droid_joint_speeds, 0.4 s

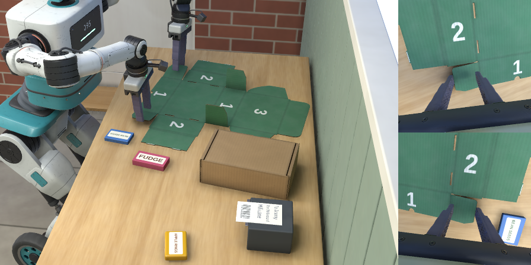R joints 111 36 -107 119 -75 69 -102, 372 -78 815, 0 17 -99, 2 -99 -17, 55. L joints 97 72 -91 123 -79 86 -127, 366 265 816, 0 -16 -99, 2 -99 16, 56. Torso joints 213. Base. Camera 1068 -1587 1869, -26 78 -57, 95 32 1

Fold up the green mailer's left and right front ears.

[-0.03, 0.32, 0.21, 0.05, 0.28, -0.29, -0.29, 0.58, 0.00, 0.19, 0.19, -0.13, 0.53, -0.19, -0.29, 0.58, -0.002, 0.000, 0.000, 0.000]
